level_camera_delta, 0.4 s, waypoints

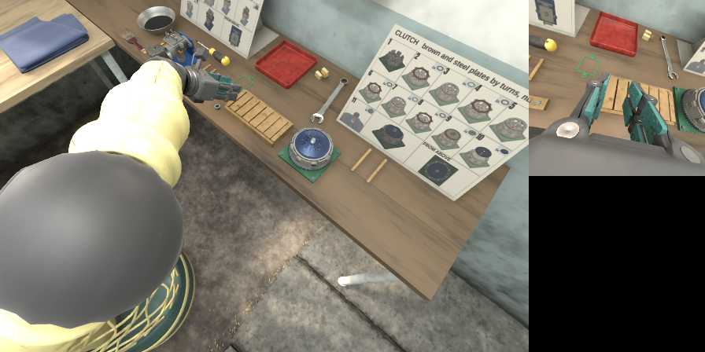R -119 566 558, 53 68 51, 70 0 -72, 33. Base. Camera 691, -2 91 42, 100 2 0

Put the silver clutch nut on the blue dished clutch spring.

R448536532501496500500 B500500500
